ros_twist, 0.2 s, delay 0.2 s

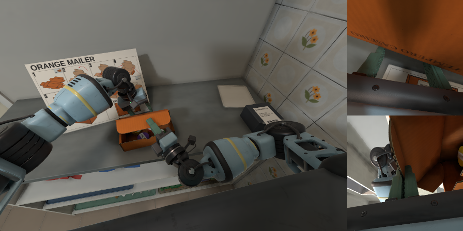R 458 5 149, 89 44 14, 15 1 -99, 2. L 599 38 54, 1 -27 -96, -7 96 -27, 70. Base. Head -12 48. Camera 162 -16 507, 65 -14 -75, -21 -98 0

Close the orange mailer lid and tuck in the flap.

right_twist: {linear: {x: -0.006, y: 0.001, z: -0.002}, angular: {x: 0.00, y: 0.00, z: 0.00}}
right_gripper: {position: 0.000}
left_twist: {linear: {x: 0.000, y: 0.000, z: 0.000}, angular: {x: 0.00, y: 0.00, z: 0.00}}
left_gripper: {position: 0.070}
cmd_vel: {linear: {x: 0.000, y: 0.000}, angular: {z: 0.00}}
head: {pan: 0.00, tilt: 0.00}
